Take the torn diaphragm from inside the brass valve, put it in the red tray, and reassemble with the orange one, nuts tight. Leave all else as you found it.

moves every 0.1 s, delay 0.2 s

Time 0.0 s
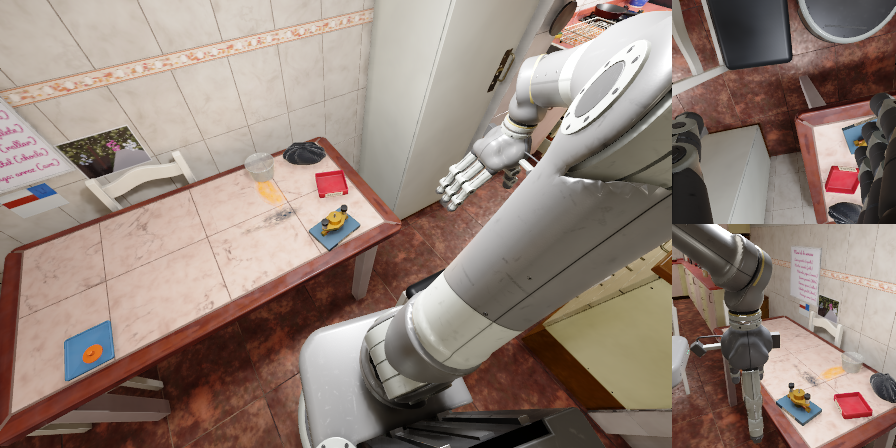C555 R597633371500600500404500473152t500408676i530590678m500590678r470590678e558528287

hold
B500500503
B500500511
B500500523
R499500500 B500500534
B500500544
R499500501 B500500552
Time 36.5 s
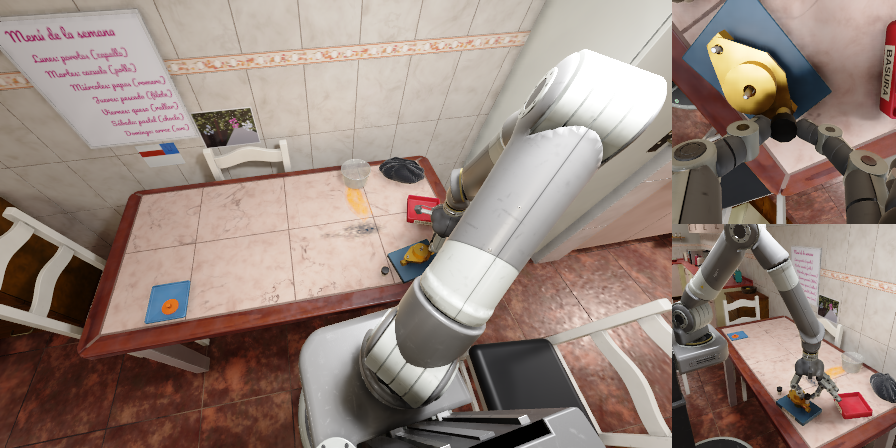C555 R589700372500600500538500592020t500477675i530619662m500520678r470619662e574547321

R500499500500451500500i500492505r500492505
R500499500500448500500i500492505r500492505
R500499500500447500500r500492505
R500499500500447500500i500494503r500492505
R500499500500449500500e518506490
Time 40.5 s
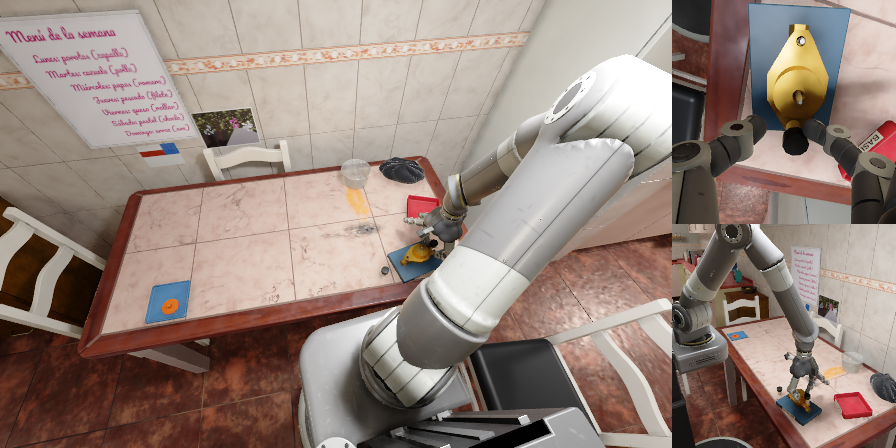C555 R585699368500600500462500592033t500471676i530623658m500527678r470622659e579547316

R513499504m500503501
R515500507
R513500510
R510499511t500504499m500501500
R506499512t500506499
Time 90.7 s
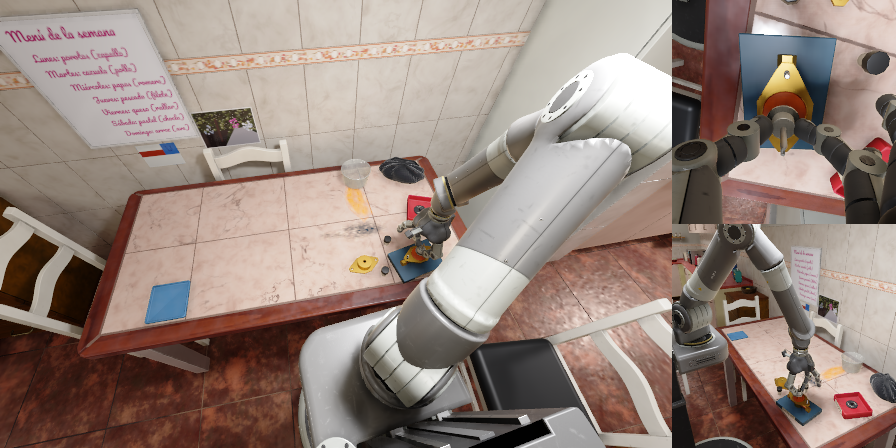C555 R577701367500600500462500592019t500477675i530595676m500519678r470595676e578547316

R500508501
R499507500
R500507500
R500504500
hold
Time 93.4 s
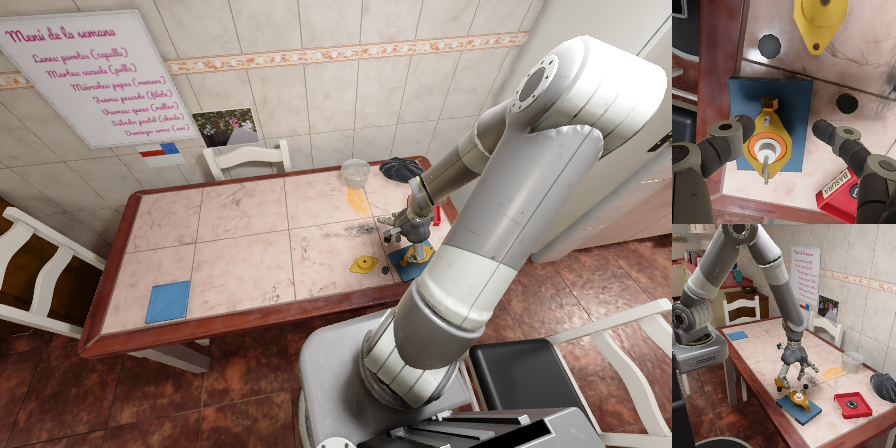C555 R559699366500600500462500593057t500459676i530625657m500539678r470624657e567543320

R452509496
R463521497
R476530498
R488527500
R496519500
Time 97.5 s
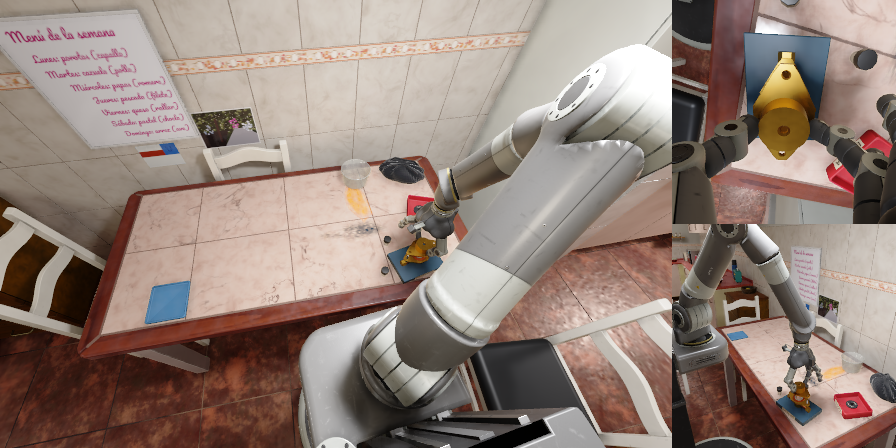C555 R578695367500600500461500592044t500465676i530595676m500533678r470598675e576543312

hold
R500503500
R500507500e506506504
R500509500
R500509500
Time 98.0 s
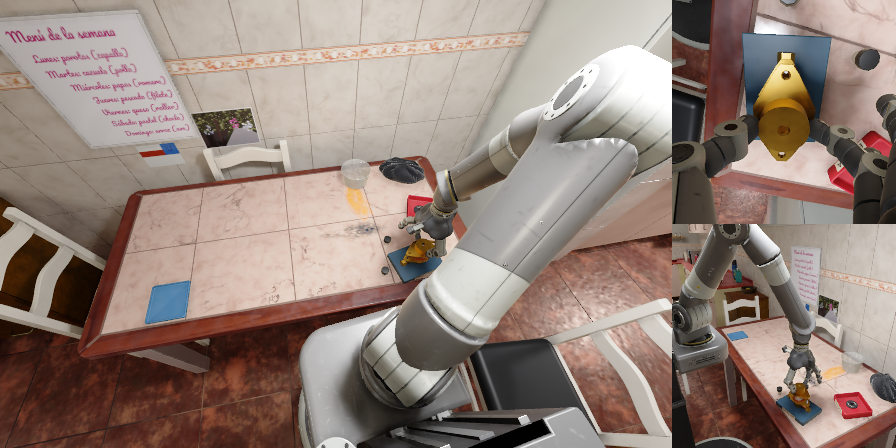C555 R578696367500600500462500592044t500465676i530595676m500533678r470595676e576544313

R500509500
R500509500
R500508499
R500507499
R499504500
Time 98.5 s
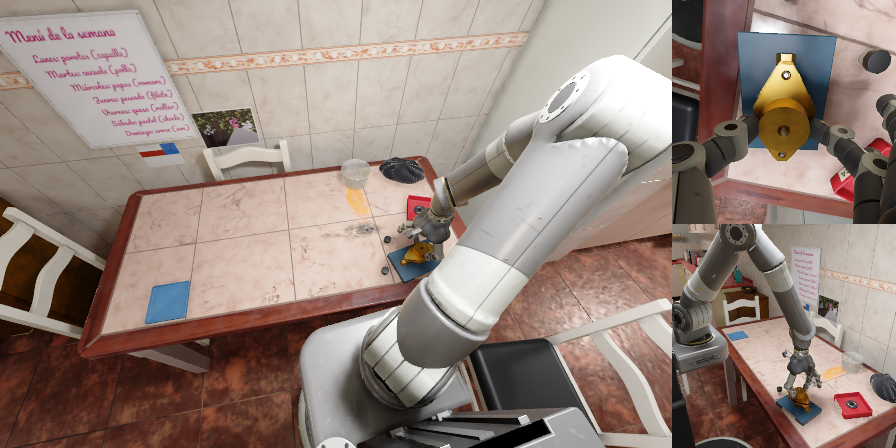C555 R578702367500600500462500593044t500465676i530595676m500533678r470595676e578547317

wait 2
R500500500t500510497m500483495
Rt500503499m500494499
Rt500499500m500501500
Rt500498500m500502500
Rt500497500m500503500
Rt500496500m500504500
Rt500495500i500514493m500505500r500514493
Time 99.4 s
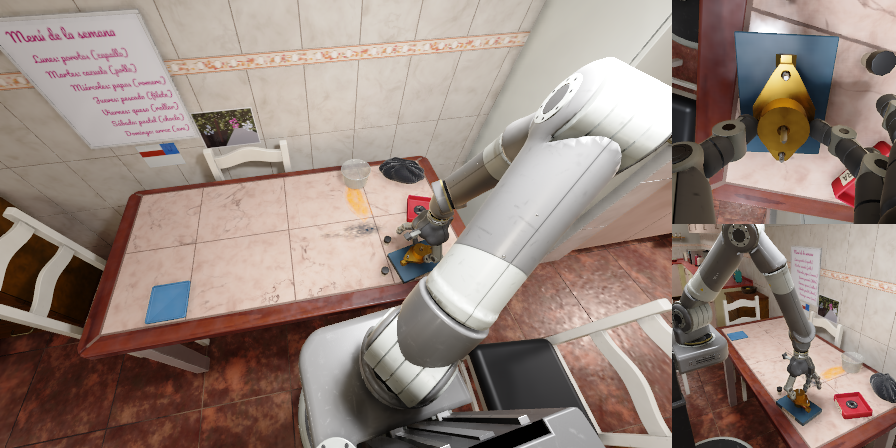C555 R578704367500600500462500592049t500462676i530595676m500535678r470595676e579549319

Rt500497500i500520489r500520489
Ri500522486r500522486
Ri500515489r500516489
R500499499i500511491r500511491
R500492500i500507494r500507494
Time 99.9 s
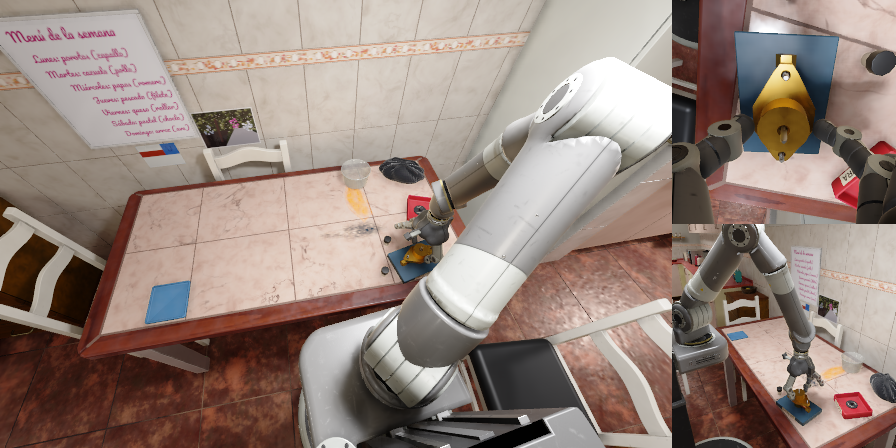C555 R578704367500600500462500592058t500459676i530615665m500540678r470615665e579549319

R498484502500499500500t500504500i500505496m500495500r500503497
R490475507500498500500t500511500m500488500
R481472514500496500500t500504500i500500501m500494499r500504496
R470481524500494500500t500502500i500501500m500497500r500504496
R462495531500493500500t500505500m500496500
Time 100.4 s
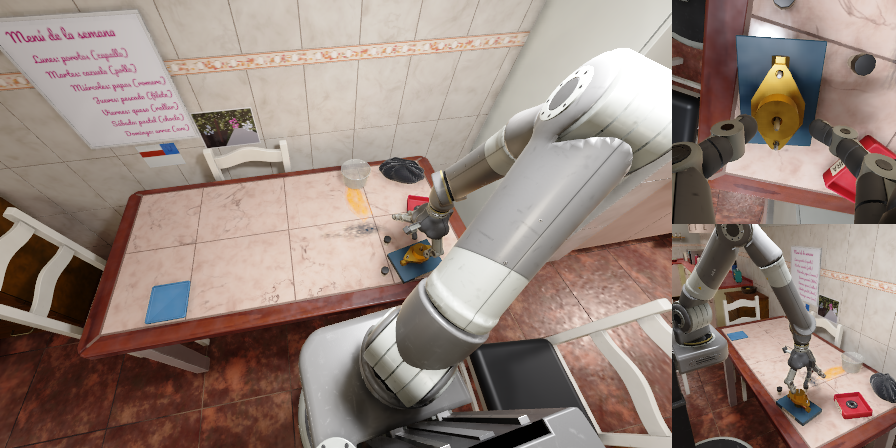C555 R575696369500600500460500592046t500464676i530625657m500533678r470621661e576545315

R460508533499493500500t500505499i500499501m500492498r500504497
R464519529500493500500t500503500i500501499m500497500r500505496
R475531519500495500500t500503499i500499500m500496499
R487538510501497501500t500507498i500496503m500490497r500499501
R495534504t500501500i500501499m500498500r500501499e503522522
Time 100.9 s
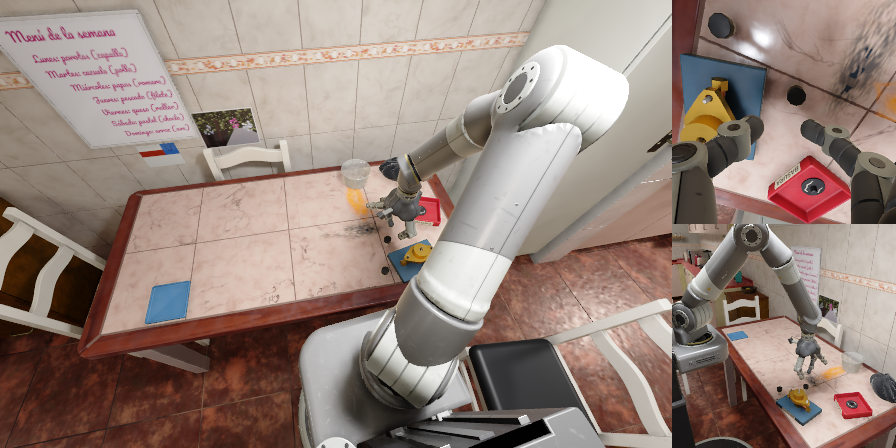C555 R555698385501600499448501586036t500468675i530625657m500527677r470623658e569548326

R500522501t500505499i500502498m500492498r500499501e503515513
R501510499t500498501i500505496m500507502r500502498e501507506
R500503499i500505496e500502501
Rt500498501m500507502e499500500
Ri500504497r500503497
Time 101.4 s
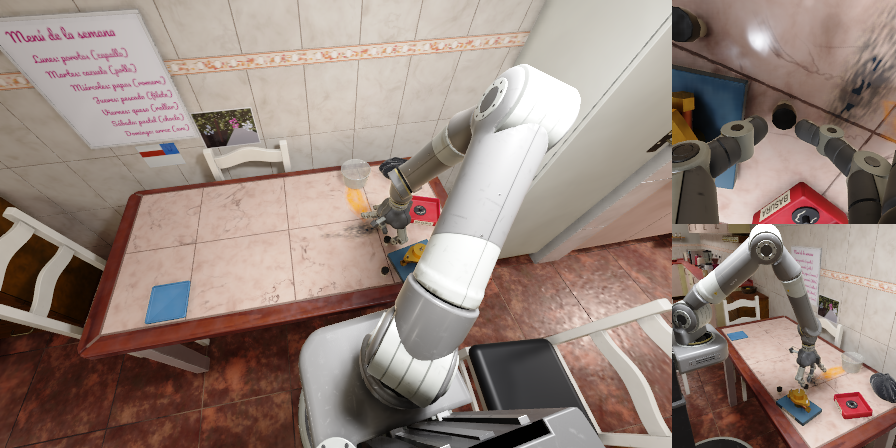C555 R553711386500600500447500585028t500472675i530620661m500523677r470622659e569558337

R500500500
R500506500500499500500r500504496
R500512500
R500514501
R500513500t500503500m500496500r500503497
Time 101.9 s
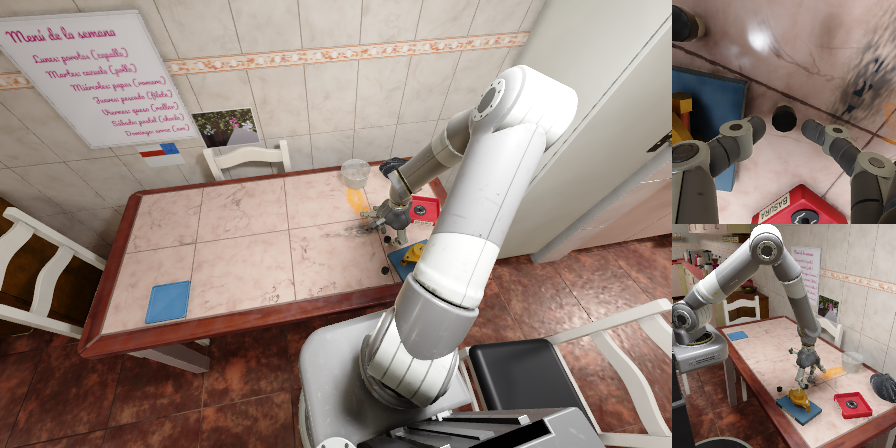C555 R553713386500600500446500584034t500470676i530624658m500528678r470622660e569559338

R500507500t500504500m500495500
R501502500500501499500t500504500
Rt500504500m500495500
Rt500504500m500495500
Rt500500501m500499500
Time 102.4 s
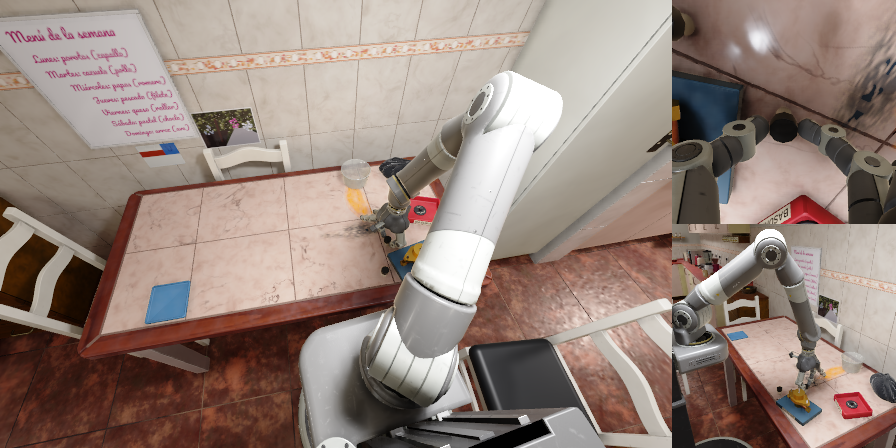C555 R553718386500600500447500585027t500473675i530624658m500523678r470621660e568562341

Rt500504499i500499500m500492497r500502498
Rt500510497i500495504m500485494r500498502
Rt500513495i500492507m500480492r500494505
R500498500i500493506m500482493r500492506
R500492500t500514495i500494504m500480492r500492506
R500483500t500513496i500494504m500480493r500493505
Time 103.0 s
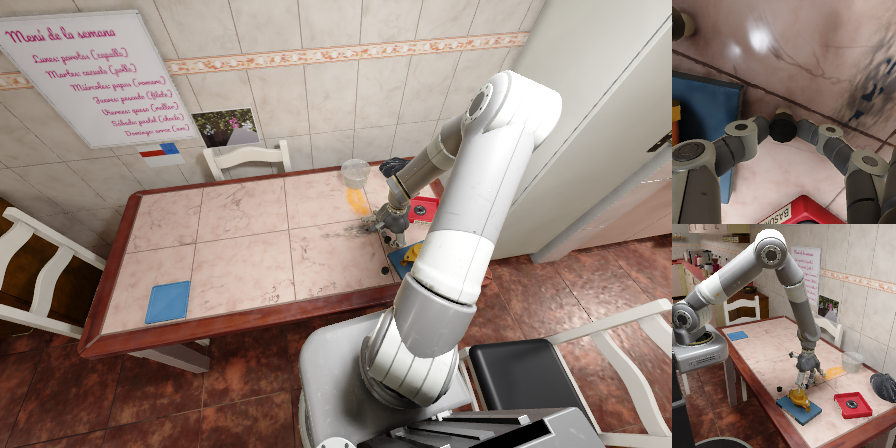C555 R553718386500600500447500585022t500475676i530616664m500521677r470618663e568562341

R500470500r500494504
R501460499500499500500r500495503
R507455497500496501500e508475468
R515457494499493501500i500503498m500480492r500496502e512478465
R526470489499488500500r500496502e515485470
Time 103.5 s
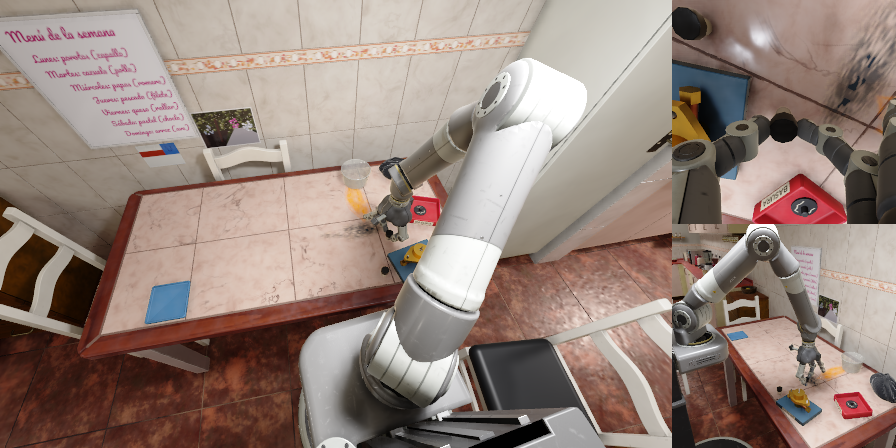C555 R554705386501600500447500585022t500476675i530605672m500521678r470608670e568554333

R532486486500484500500r500495503
R535496486500482500500r500495503
R536500486499482500500
R536501485499483500500
R536500485500483500500
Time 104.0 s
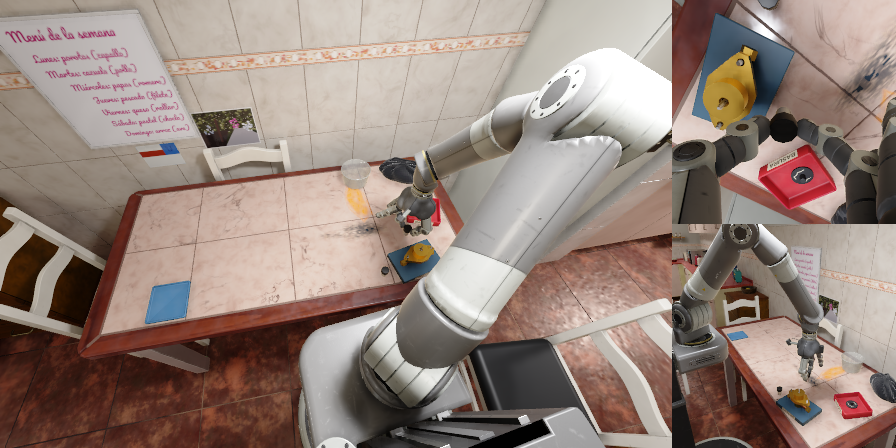C555 R568691380500600501427500569022t500476675i530604673m500521678r470602674e576546317

R534500485500483500500
R529503487500485500500
R519508492500491500500
R509512497499496499500
R502509499
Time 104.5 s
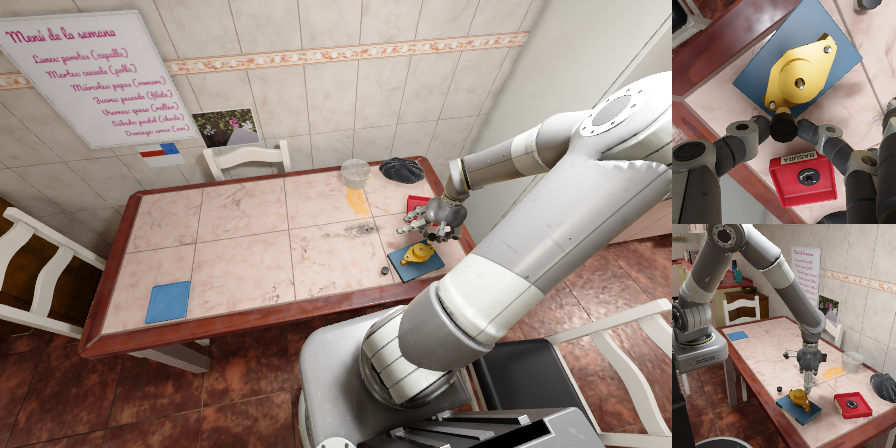C555 R586692373500600500409499542022t500476675i530604673m500521678r470599675e587548308

R500503500
hold
hold
R499503501
R498506501
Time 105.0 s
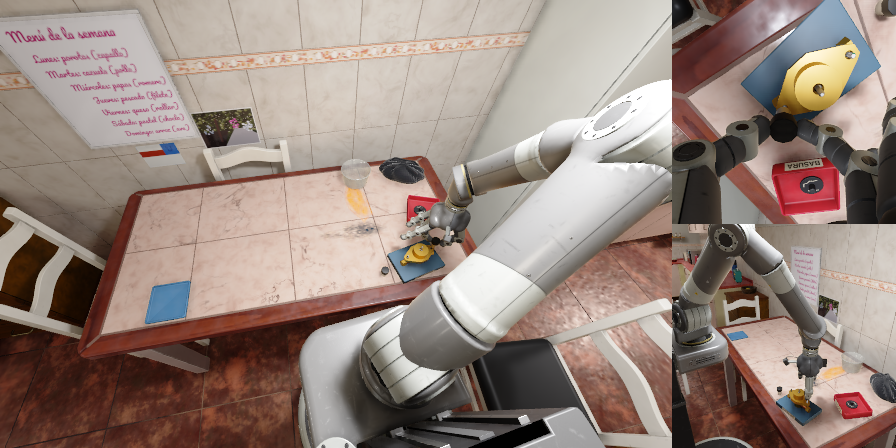C555 R589696371500600499408501538022t500476675i530604673m500521678r470599675e589550310

R499506501
R500506501
R500506500501500500500
R500505500
R500503500
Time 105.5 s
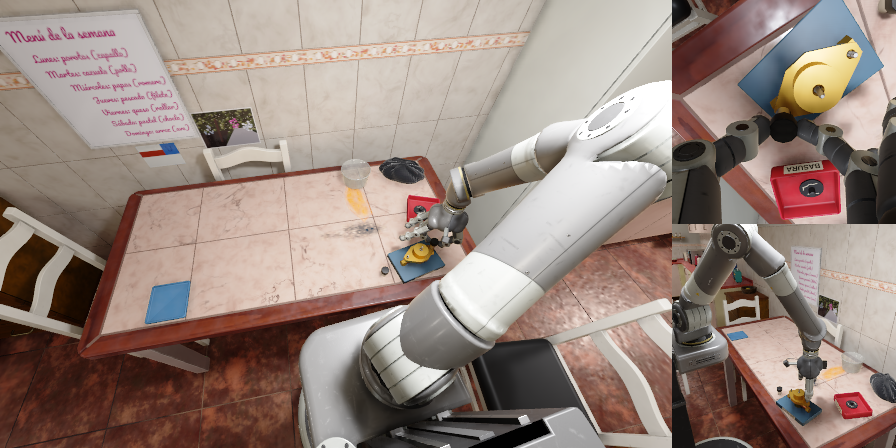C555 R588699372500600499408501539022t500476675i530604673m500521678r470599675e589551312

R500501500
hold
hold
R500500500500522500500
R500500500500543500500e491497506
R500500500500550500500
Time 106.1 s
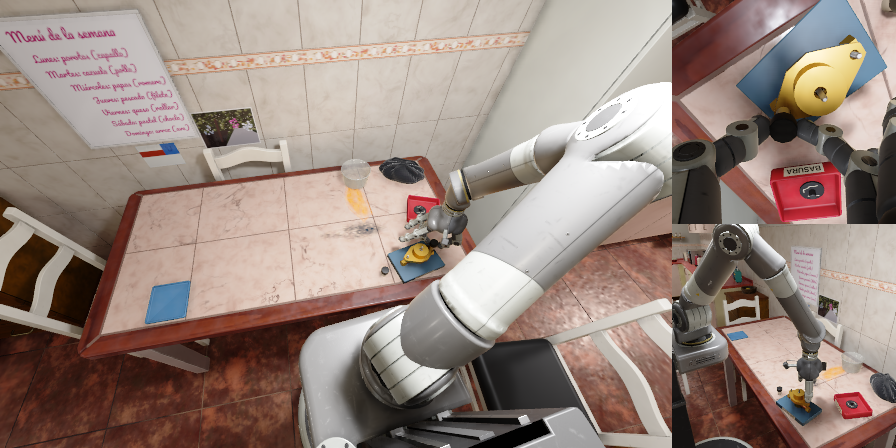C555 R589700372500600500408500538022t500476676i530604673m500521678r470599675e589552312

R500500500500547500500
R499498500500529500500
R499496500
hold
hold
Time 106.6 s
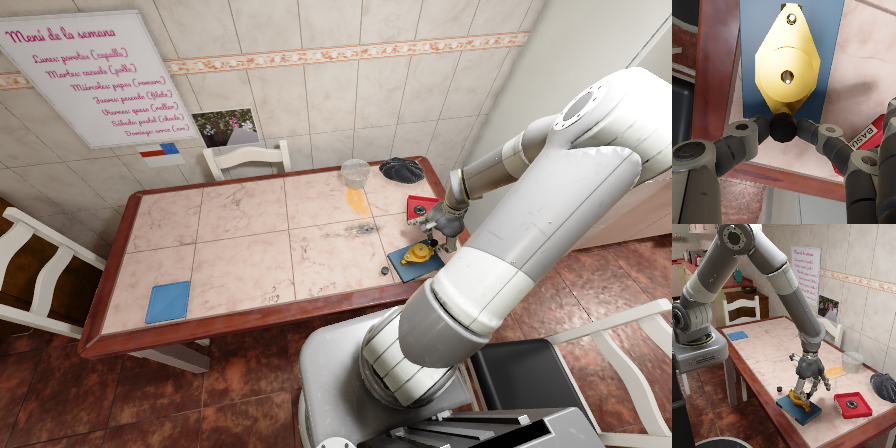C555 R589700372500600500461500592022t500475676i530604673m500521678r470599675e583550315

Rt500510497i500503498m500485495
R500498499500498500500t500503499i500501499m500495499
Rt500499500i500501500m500501500
R499498500t500498500i500501500m500502500
R499499505500501500500t500497500m500503499
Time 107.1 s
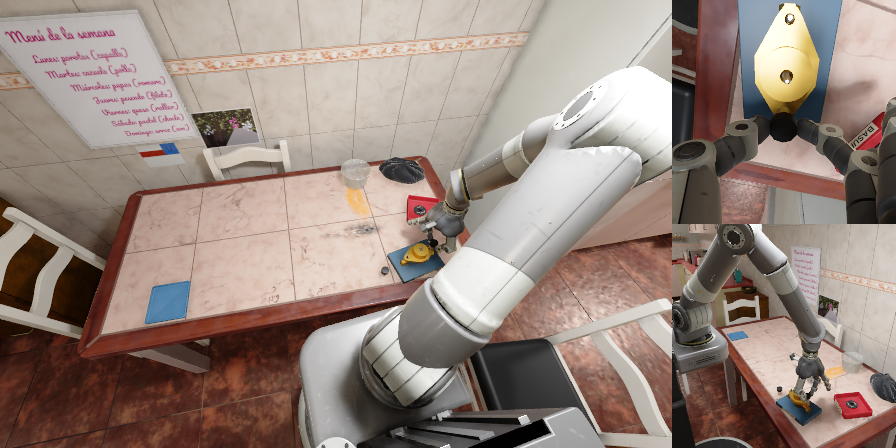C555 R589700372500600500460500592023t500475676i530603673m500522678r470599675e583549315

R498500509t500496500m500503500
R494500506500501500500i500501499m500503500r500502499
R488501502
R485501501t500503499
R487501500t500505499
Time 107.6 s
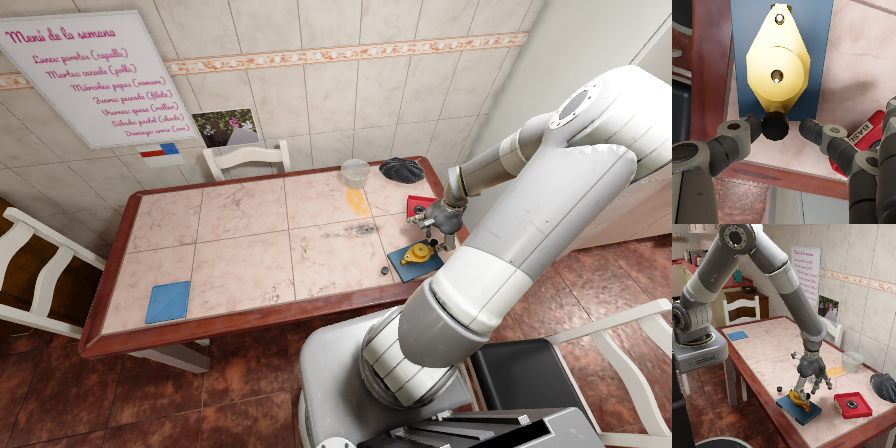C555 R587699374500600500462500592036t500466677i530603673m500526678r470600675e582550316

R498500489t500506498
R509500478t500506498i500505497
R513500484t500503499i500509495m500501500r500506497
R511500499t500500501i500515490r500513492
R511501506t500499501i500512492
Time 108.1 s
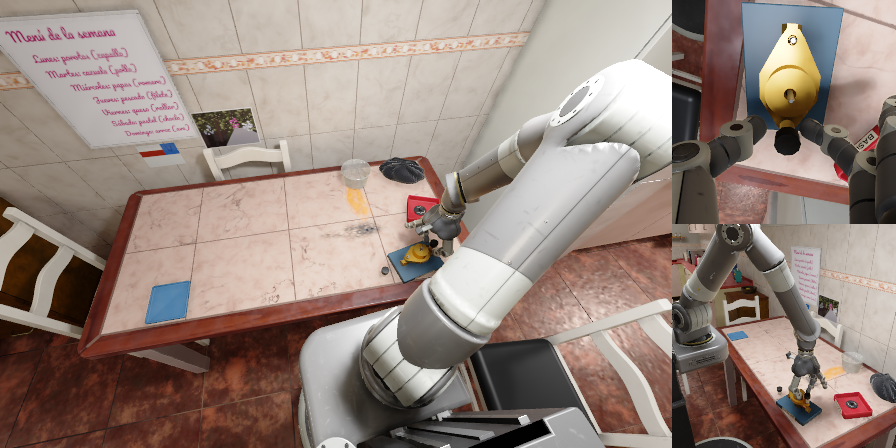C555 R586699368501600500462500592032t500471675i530602674m500527678r470601674e581547315

R514501505i500510493r500506496
R515500501i500505496m500497499r500505496
R513500499m500495499r500505496
R511500497m500493498r500503497
R509500498m500492498r500502498
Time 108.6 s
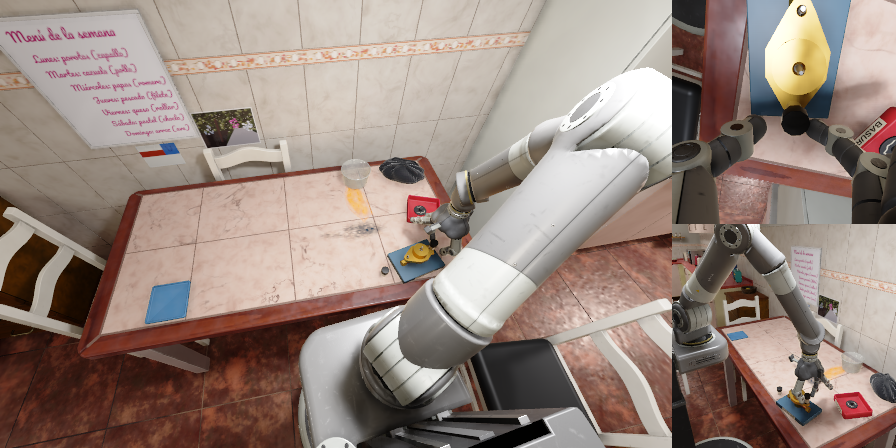C555 R592699370500600500461500592038t500471676i530616664m500532679r470613667e584549314

R499500515m500492498r500502498
R489500531m500493498r500501499
R488501522i500505496m500499500
R492501501m500503501r500513489
R492499490i500505496r500514489
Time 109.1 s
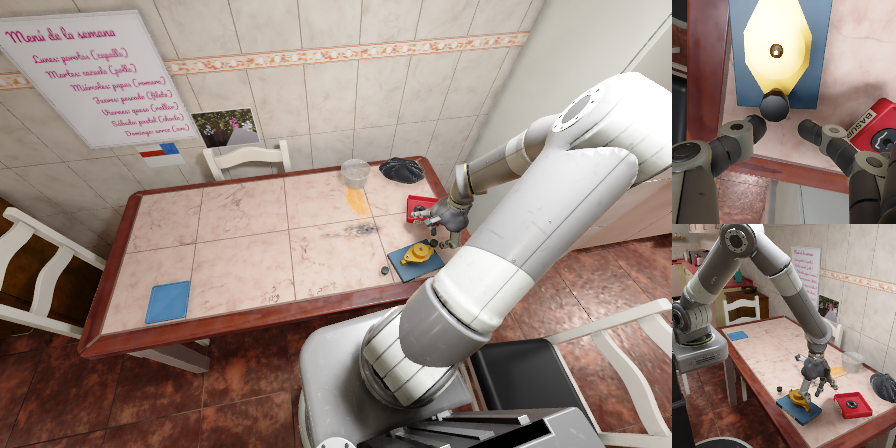C555 R592699377500600500462500592030t500470676i530615665m500523677r470610669e585551316

R488500490i500504496
R485500494t500502499i500503497
R484500496t500504499e497498499
R485500500t500506499i500505496r500502498e498499501
R488500500e496499502
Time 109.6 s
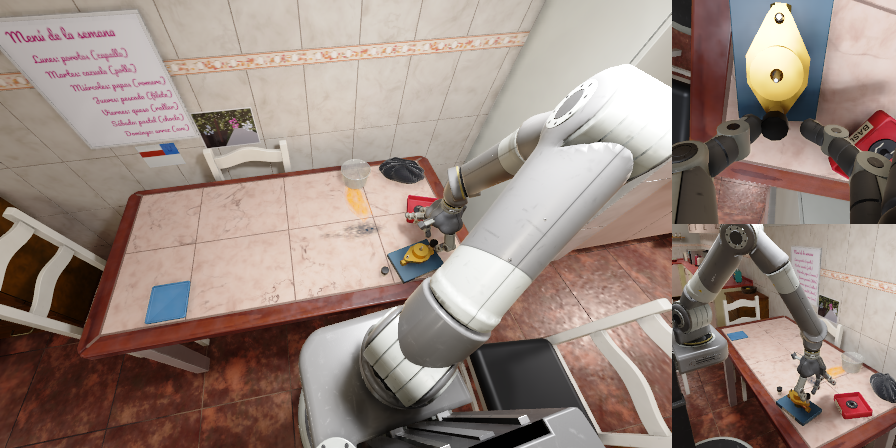C555 R587699374501600500462500592037t500466677i530619662m500526678r470621660e582550317

R498500490t500507498i500504496
R508500479t500507498i500502498r500501499
R512500485t500503499i500502498r500503497
R511500499t500499500i500505496r500505496
R511500506t500498501
